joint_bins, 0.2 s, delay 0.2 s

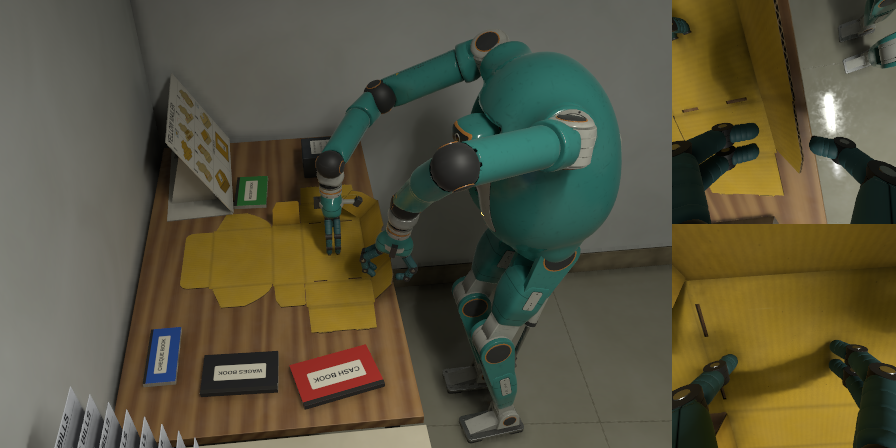R joints 70 28 -68 73 68 -82 -27, 499 -62 18, 1 1 -100, 10 100 1, 101, tips 0 -60 145, 12 57 147, -12 58 147. L joints 105 49 -126 117 65 -39 80, 399 152 45, 18 -7 -98, -92 34 -20, 48, tips 0 33 130, 12 -32 131, -12 -32 131. Torso joints 482. Base. Camera 706 1414 1238, -12 -78 -62, -99 17 -3

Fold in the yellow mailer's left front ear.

128 128 128 127 128 128 128 175 128 129 128 128 128 128 128 128 128 123 126 137 106 160 130 68 97 128 128 128 128 128 128 128 128 128 128 128 128 128
